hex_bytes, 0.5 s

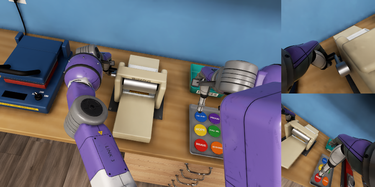R 246 529 410, 0 100 0, 13 0 99, 96, tips 15 -12 123, 21 106 124, 4 106 125, -13 107 122. L -60 751 670, 17 98 -3, -14 0 -99, 0, tips 17 -41 123, 17 -54 123, 6 -46 63, -10 -43 56. Camera 820, 9 80 60, 99 -11 0

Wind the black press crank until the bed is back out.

8018008008008008000008008008008008008008008008008008008007DFCD688D800800800FFF800800800800800800800800800800800800
